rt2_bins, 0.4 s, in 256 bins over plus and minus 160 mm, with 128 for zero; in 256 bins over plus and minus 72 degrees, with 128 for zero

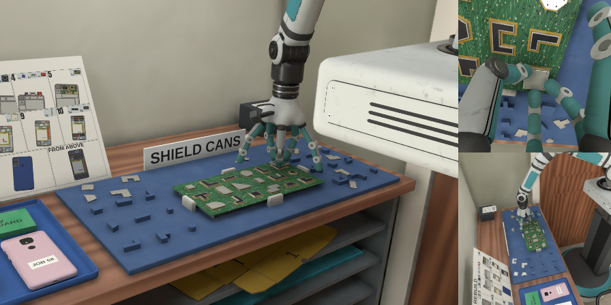R 561 -233 49, 0 0 -100, 61 -79 0, 25, tips 0 -19 146, 89 -29 145, 12 17 146, -13 18 146, -90 -29 145. Base. Camera -129 623 474, 66 -66 -36, -69 -72 5

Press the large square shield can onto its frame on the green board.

0 129 128 125 128 128 124 238 128 128 128 128 128 128 128 128 128 128 128 128 128 128 128 128 128 128
